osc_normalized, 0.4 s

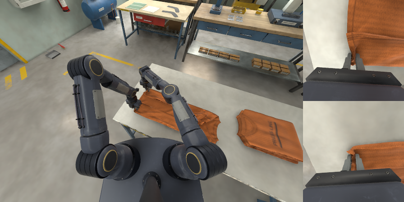R 637 36 815, -3 -8 -100, -42 -90 8, 13. L 445 129 815, -3 -7 -100, -42 -90 8, 13. Base. Head 0 58. Camera 42 1 1580, 53 0 -85, 0 -100 0

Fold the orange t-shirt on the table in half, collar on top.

[-0.013, -0.028, 0.003, -0.004, -0.002, 0.001, 0.87, -0.013, -0.026, 0.002, -0.004, -0.003, 0.001, 0.89, 0.000, 0.000, 0.000, 0.000, 0.000]
